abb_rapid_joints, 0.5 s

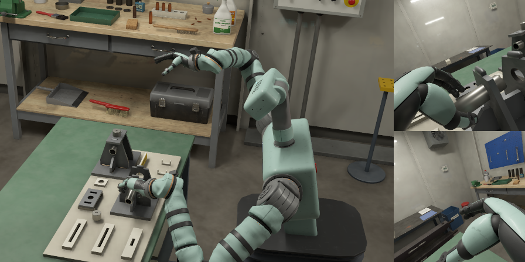R joints 125 92 -68 127 -158 109 -70, 530 -266 403, 85 33 -41, 40 -91 11, 81, tips 13 -10 103, 18 89 104, 3 90 105. L joints 50 44 -21 124 58 -83 84, 564 100 103, 29 -48 -83, -94 5 -35, 39, tips 13 -13 105, 18 -64 105, 3 -65 106. Torso joints 162. Base. Camera 269 1644 1241, 5 -87 -49, -99 -9 6
T_ROB_R: MoveAbsJ [124.6,92.4,-67.6,126.6,-158.4,108.9,-69.8], vmax, fine, tool0;
T_ROB_R: g_MoveTo 80.6;
T_ROB_R: Set_thumb [12.6,-10.3,103.3];
T_ROB_R: Set_index [17.8,89.0,104.3];
T_ROB_R: Set_middle [3.4,89.6,105.3];
T_ROB_L: MoveAbsJ [49.9,44.0,-21.1,123.5,58.5,-82.9,84.0], vmax, fine, tool0;
T_ROB_L: g_MoveTo 39.4;
T_ROB_L: Set_thumb [12.8,-12.9,104.6];
T_ROB_L: Set_index [17.9,-64.5,105.2];
T_ROB_L: Set_middle [3.4,-65.3,105.8];
Set_torso [161.8];
Set_base [0.0,0.0,0.0];

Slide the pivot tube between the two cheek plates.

T_ROB_R: MoveAbsJ [124.6,92.3,-67.7,126.6,-158.5,109.0,-69.9], vmax, fine, tool0;
T_ROB_L: MoveAbsJ [40.4,44.9,-12.8,117.2,71.1,-60.2,70.2], vmax, fine, tool0;
T_ROB_L: g_MoveTo 39.1;
T_ROB_L: Set_thumb [12.5,-13.2,104.6];
T_ROB_L: Set_index [17.9,-64.8,105.2];
T_ROB_L: Set_middle [3.4,-65.6,105.8];
Set_base [0.0,-0.1,0.0];
